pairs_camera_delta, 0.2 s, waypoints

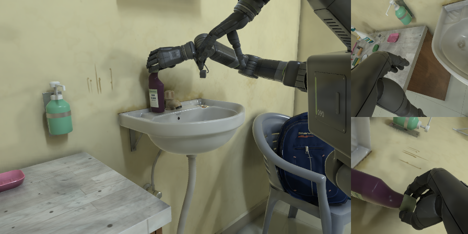R -85 -196 1042, -62 20 76, -74 18 -64, 24, tips 14 27 125, 21 67 126, 4 65 126, -12 60 122, -28 62 109. L 132 -150 726, 4 97 22, 100 -2 -8, 96, tips 15 12 123, 21 -106 124, 4 -106 125, -13 -107 122, -28 -104 102. Camera 1185, -4 -97 -23

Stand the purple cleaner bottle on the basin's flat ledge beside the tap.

R: position x=+1 y=+5 z=+2 rotation rx=-0.1 ry=-0.1 rz=+0.0 grip=-15 thumb thumb_x=+0 thumb_y=+17 thumb_z=-4 index index_x=-1 index_y=-10 index_z=-3 middle middle_x=+0 middle_y=-7 middle_z=-2 little little_x=+0 little_y=+0 little_z=+0 | L: position x=+0 y=+0 z=+0 rotation rx=+0.0 ry=+0.0 rz=+0.1
